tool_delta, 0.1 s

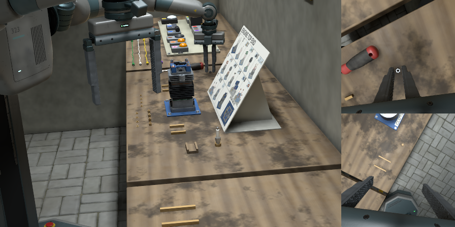R -116 385 1139, 0 100 0, -91 0 -41, 128. L 137 714 2374, 0 100 0, 98 0 -22, 20. Base. Camera 734, -2 36 93, 100 6 0

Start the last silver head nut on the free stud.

R500500500500500500500 L500500500500500500500 B500500500
